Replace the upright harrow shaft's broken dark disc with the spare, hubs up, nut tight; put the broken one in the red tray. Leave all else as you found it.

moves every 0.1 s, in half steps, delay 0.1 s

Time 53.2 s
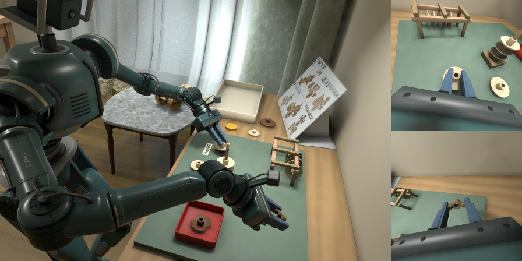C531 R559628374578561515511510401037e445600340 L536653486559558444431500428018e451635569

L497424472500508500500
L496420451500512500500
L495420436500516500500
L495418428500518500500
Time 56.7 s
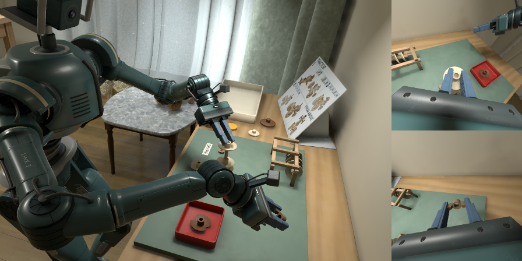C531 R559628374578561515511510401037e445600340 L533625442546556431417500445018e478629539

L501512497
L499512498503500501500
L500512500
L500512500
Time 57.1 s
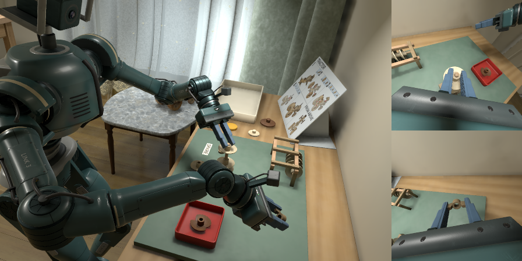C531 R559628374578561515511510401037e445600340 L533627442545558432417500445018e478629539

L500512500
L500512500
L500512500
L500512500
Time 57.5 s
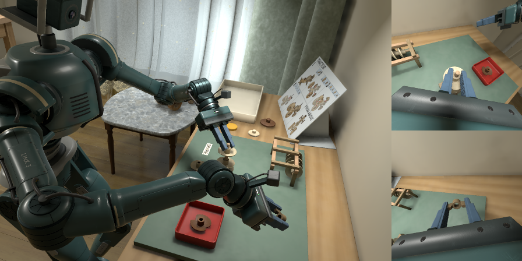C531 R559628374578561515511510401037e445600340 L533630442545558432417500445018e477630539

L500510500
L500510500
L500512500
L500512500
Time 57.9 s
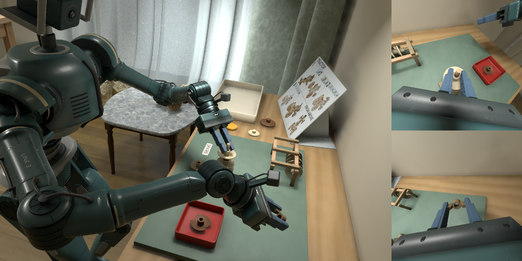C531 R559628374578561515511510401037e445600340 L533632442545558432417500445018e476631539

L501512502
L501510502
L500506500
hold
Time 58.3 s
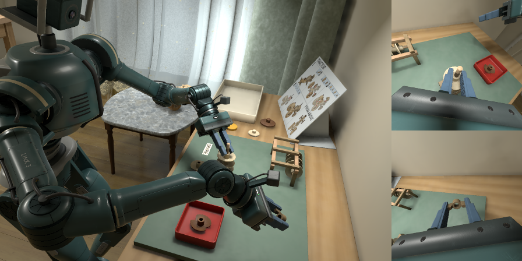C531 R559628374578561515511510401037e445600340 L533635442545558432417500445018e476632539

hold
L500500500500500500540
L500500500500500500540
L500500500500500500540
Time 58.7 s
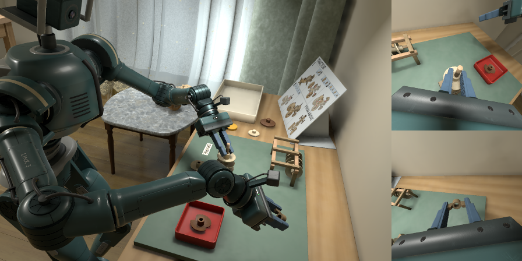C531 R559628374578561515511510401037e445600340 L533635442545558432417500445021e475633539

L500500500500500500532
hold
hold
hold
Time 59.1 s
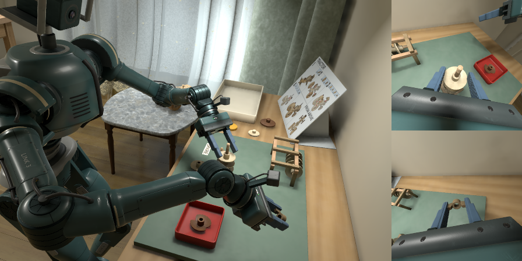C531 R559628374578561515511510401037e445600340 L533635442545558432417500445057e475633539

hold
hold
L496496506
L489492517
L477486537
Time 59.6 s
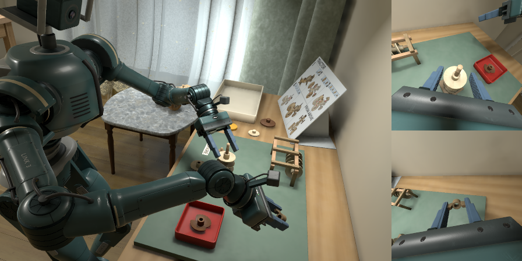C531 R559628374578561515511510401037e445600340 L533634443545558432417500445062e475633540

L462478557
L449494568
L440522567
L437552557501502502500
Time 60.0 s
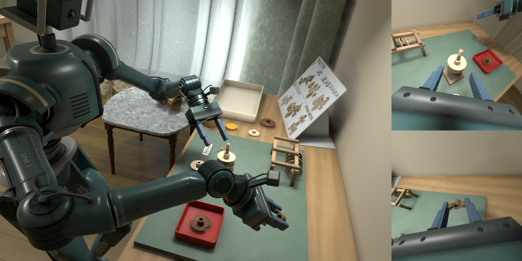C531 R559628374578561515511510401037e445600340 L524633455545558432417500445062e470632551

L440572546503502501500
L452582527
L471580508
L491564492500502500500
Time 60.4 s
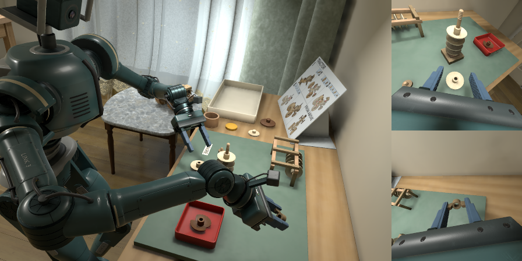C531 R559628374578561515511510401037e445600340 L512649463544559432416500445062e454637564

L505542484
L507522485
hold
hold
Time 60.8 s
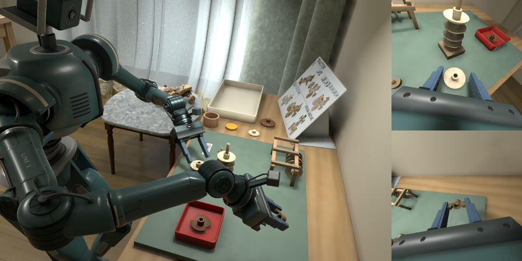C531 R559628374578561515511510401037e445600340 L513655460544559432416500446062e453640562

hold
hold
L504510499500500500460
L505520496500500500460
L502518495500500500460
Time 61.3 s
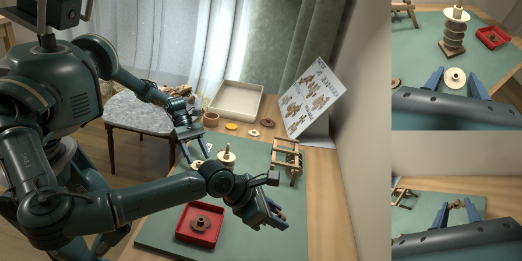C531 R559628374578561515511510401037e445600340 L513657460544559432416500446055e453640562

L501508497500500500460
L502502499500500500460
hold
hold
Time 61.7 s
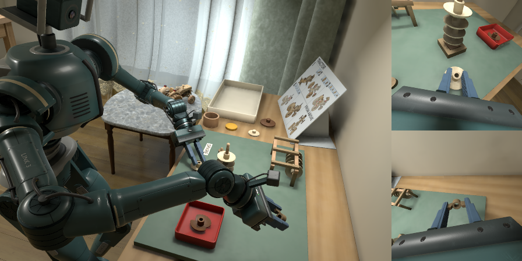C531 R559628374578561515511510401037e445600340 L513658460544559432416500446019e453641561

hold
hold
L500498500
L500490500
L500476500
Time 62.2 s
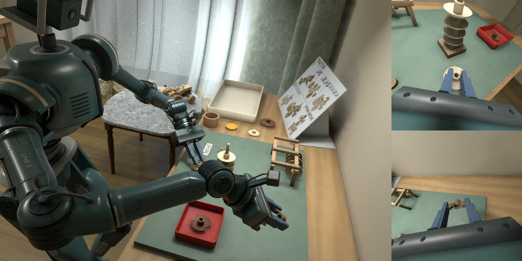C531 R559628374578561515511510401037e445600340 L513658460543559432416500446018e453641561

L500458500
L499442498
L504426494
L509418490
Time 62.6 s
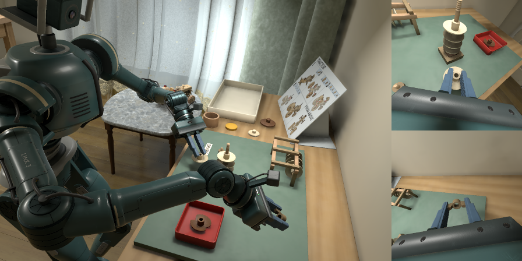C531 R559628374578561515511510401037e445600340 L514648460544559432416500446018e456639561

L516410484
L519408481500498500500
L524408477
L529412473
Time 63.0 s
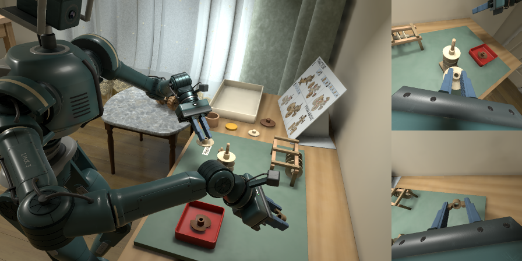C531 R559628374578561515511510401037e445600340 L518627456544559433416500445018e469631553

L544432462
L557452449
L560478446
L553496452
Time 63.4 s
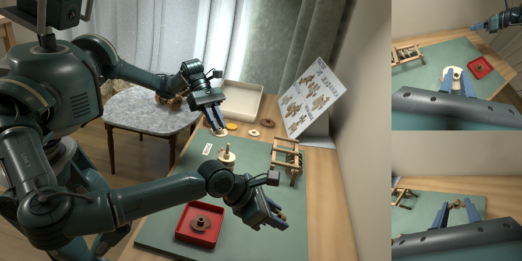C531 R559628374578561515511510401037e445600340 L527616447544559433416500445018e478625544

L535512471
L515518489
L504516499
hold
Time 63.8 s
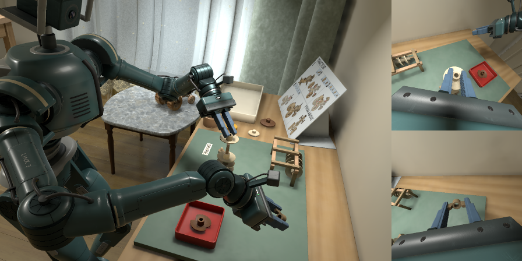C531 R559628374578561515511510401037e445600340 L534618442545559433417500445018e481624536

hold
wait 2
L500502500
L500504500
L500506500
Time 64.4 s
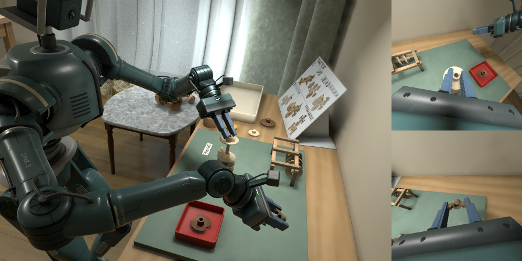C531 R559628374578561515511510401037e445600340 L534619442545559433417500445018e481625537

L498510501
L499510503498500501500
L499510503497500499500
L499510504495500498500
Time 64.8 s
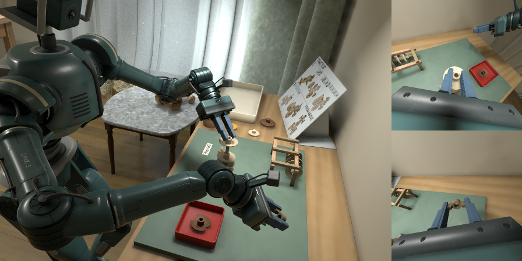C531 R559628374578561515511510401037e445600340 L533621442545558432417500445018e480626537

L497510503
L499508503497500497500
L498508501497500497500
L500510500
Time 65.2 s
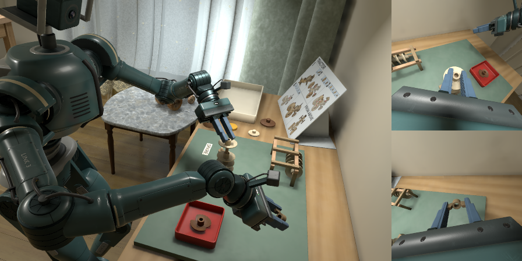C531 R559628374578561515511510401037e445600340 L533623443546556431417500445018e478628539

L501508502497500499500
L500508500
L501508497503500501500
L502508495506500504500
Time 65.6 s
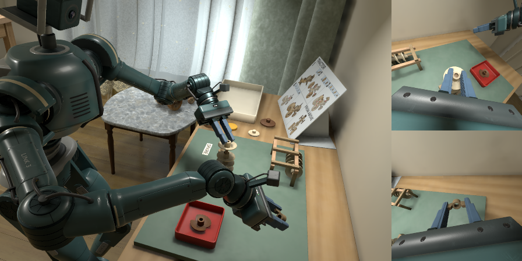C531 R559628374578561515511510401037e445600340 L533625443546555430416500445018e477630539

L503510497506500504500
L501510497505500502500
L501510497503500503500
L500510500
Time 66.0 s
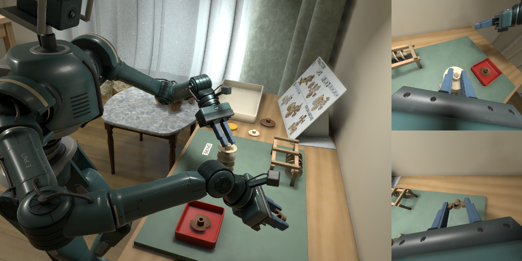C531 R559628374578561515511510401037e445600340 L533627442544559432417500445018e478629538

L500510500
L500510500
L500510500
L500508500
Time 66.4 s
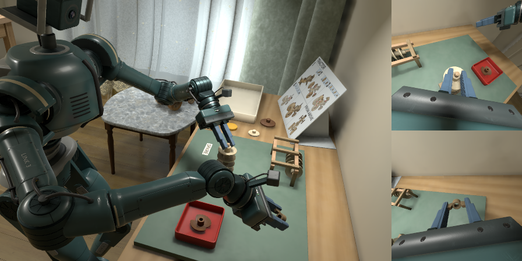C531 R559628374578561515511510401037e445600340 L533629442544559432416499445018e478630538

hold
hold
L500500500502500499540
L500500500502500499540
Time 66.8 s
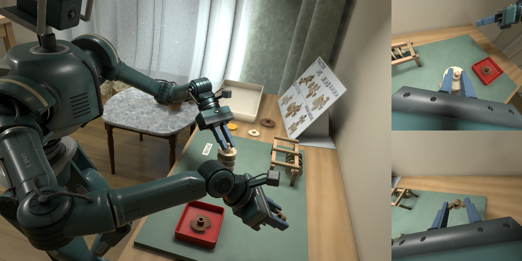C531 R559628374578561515511510401037e445600340 L533629442544559432416500445019e477630538

L500500500500500500536
hold
L500500500
hold
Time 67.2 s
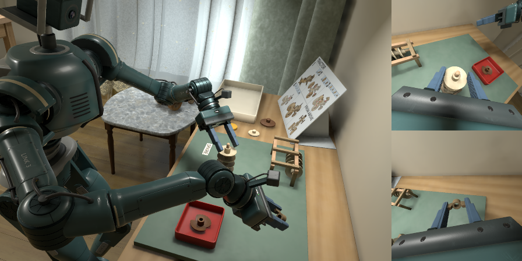C531 R559628374578561515511510401037e445600340 L533629442544559433416500445055e477630538

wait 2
R501500502 L498498501
R498498511499498503500 L494492508
R491496524496496508500 L487482519
R483494544493492515500 L477468537500498500500
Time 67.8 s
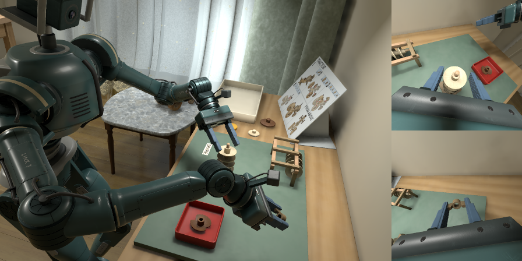C531 R559628376577562515512509401037e446600341 L533628443544559433417500445060e477630540

R477492563491488522500 L467460553
R473488577488486527500 L458462569500494500500
R471488582486486528500 L450470578500490500500
R470486584487486530500 L446474584500490500500
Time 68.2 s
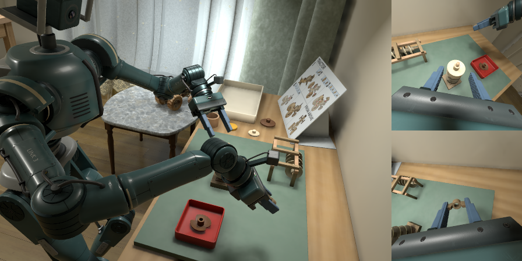C531 R554627387567573516518505402037e451596345 L526621453546559434418500443060e475628548

R470486584487486530500 L446478584500490500500
R469486582487484530500 L453480579500490500500
R469486582487484530500 L458484569500490500500
R469486582487486530500 L470488548501492502500
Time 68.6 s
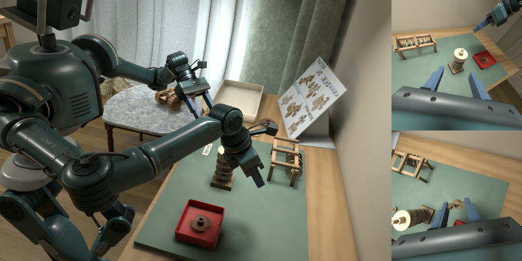C531 R548624405547587515529501404037e461590355 L515616471551559437423500437060e465625564

R469486582487486530500 L482494527
R469486582487484530500 L493498511
R469484582486484528500
R469482582486486528500
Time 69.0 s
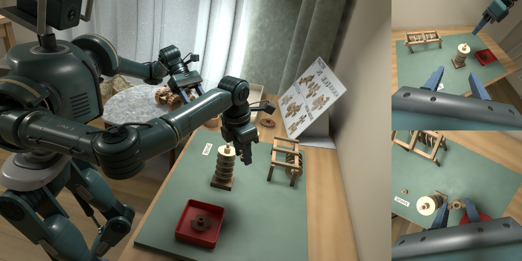C531 R541621423525596510539499408037e470584371 L511614478553559439425500434060e460622571

R469486578486486528500
R473496568489488525500
R479510551491490518500
R491518529495494510500
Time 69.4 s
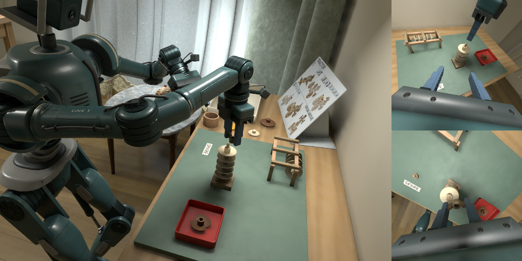C531 R534618440505600502549499413037e476579391 L511614478553559439425500434060e460622571

R497522510
R500516500
hold
R500500500
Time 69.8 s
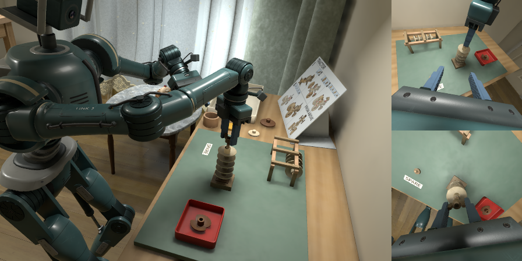C531 R533622444500600500551500414037e477581396 L511614478553559439425500434060e460622571

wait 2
R500502500500498500500
R500504500500494500500
R500506500
R500508500
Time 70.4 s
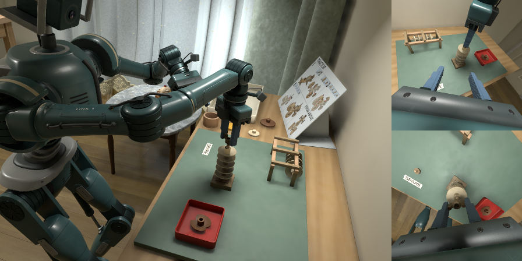C531 R533623444500600500554500416037e477581395 L511614478553559439425500434060e460622571

R500510500
R500510500
R500508500
R500506500
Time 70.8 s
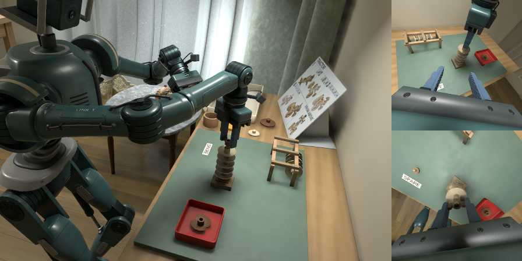C531 R533624444500600500554500416037e477582395 L511614478553559439425500434060e460622571

R500506500
R500508500
R500500500
hold
hold
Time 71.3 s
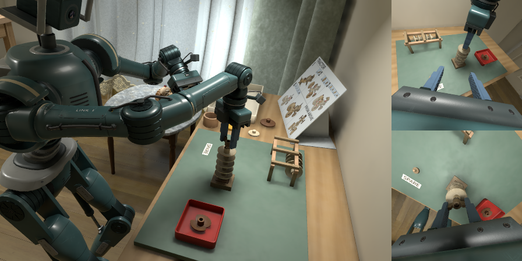C531 R533625444500600500554500416037e477582395 L511614478553559439425500434060e460622571

hold
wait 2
R500500500500546500500
R500502500500592500500
R501502502500608500500
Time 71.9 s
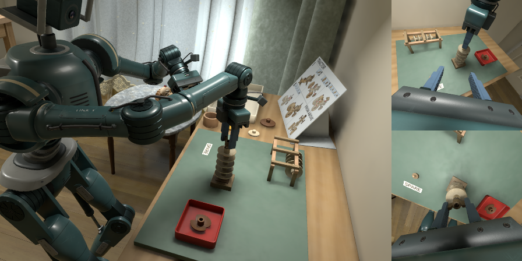C531 R533625444500600500534500406037e477582395 L511614478553559439425500434060e460622571

R501502502500610500500
R501502502498612501500
R500502500497612499500
R500502500499612498500
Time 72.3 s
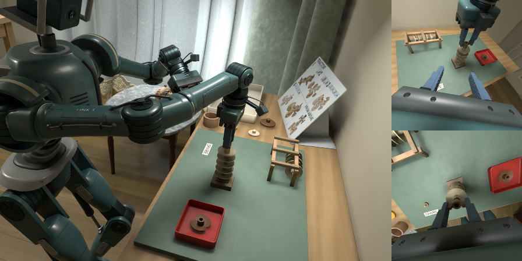C531 R533625444500600500455500411037e477582396 L511614478553559439425500434060e460622571

R500502500499612498500
R500502500498610501500
R500502500498610501500
R500502500498612501500
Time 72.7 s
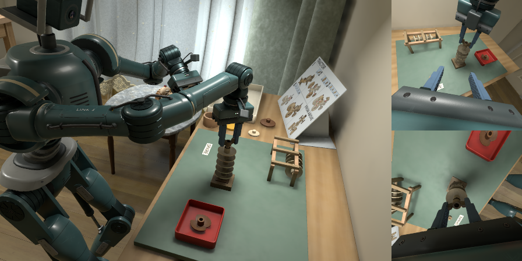C531 R533625444500600500404500472037e477582396 L511614478553559439425500434060e460622571

R500502500497614499500
R500502500498612501500
R499502498500610500500
R499502498500612500500
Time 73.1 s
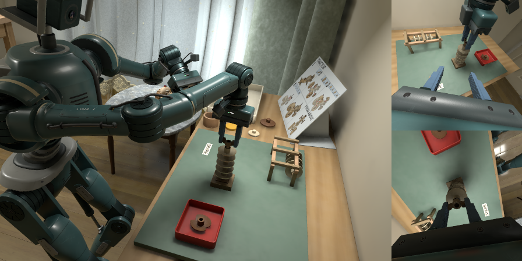C531 R533625444500600500414500551037e477582396 L511614478553559439425500434060e460622571

R499502498498612501500
R500502500498610501500
R500502500497610499500
R499502498499612498500
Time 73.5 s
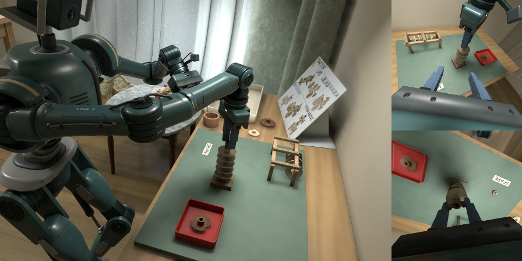C531 R533625444500600500478500598037e477582396 L511614478553559439425500434060e460622571

R501502497499612498500
R501502497500612500500
R499502498498612501500
R499502498497610499500
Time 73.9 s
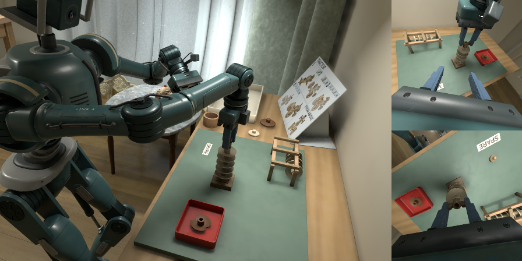C531 R533625444500600501557500582037e477582396 L511614478553559439425500434060e460622571

R499502498497612499500
R499502498498612501500
R499502498498612501500
R497502499498612501500
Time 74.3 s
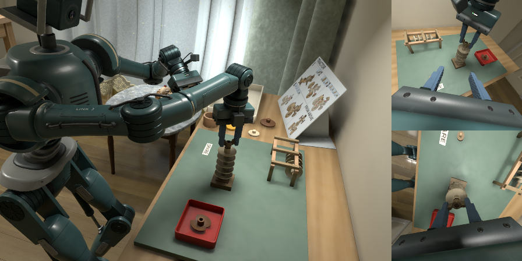C531 R533625444500600500599500514037e477581395 L511614478553559439425500434060e460622571

R497502499498604501500
R498502501500566500500
R500500500500524500500
hold
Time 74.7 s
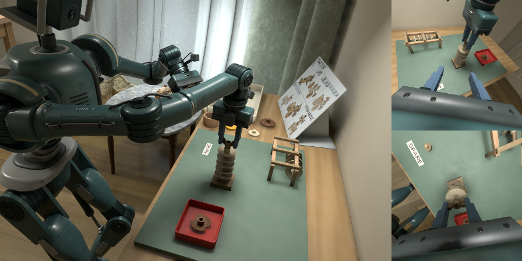C531 R533626444500600500590500457037e477581395 L511614478553559439425500434060e460622571

hold
R500500500500484500510
R500500500500464500509
R500502500501432502500
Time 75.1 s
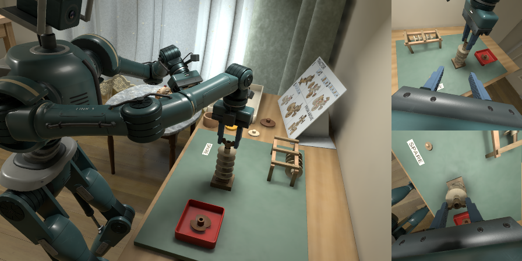C531 R533626444500600500593500463046e477581395 L511614478553559439425500434060e460622571

R500500500501406502500
R500500500500392500500
R500500500500388500500
R500500500501388502500
